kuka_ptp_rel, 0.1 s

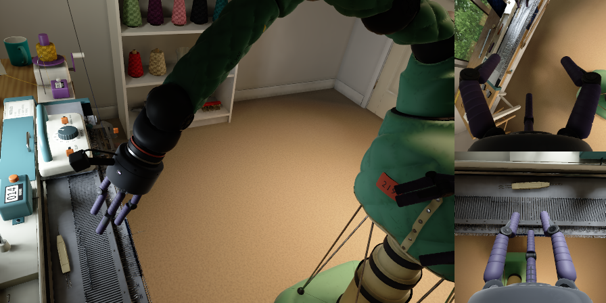R joints 2 69 -9 73 133 -22 -1, 790 -173 878, 50 1 -87, 48 -84 27, 41. L joints 9 -31 59 115 97 20 30, 451 121 1059, 64 -48 -60, -65 -76 -8, 102. Torso joints 260. Camera 811 262 1354, -41 -69 -60, -89 43 11

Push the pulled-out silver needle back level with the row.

; hold
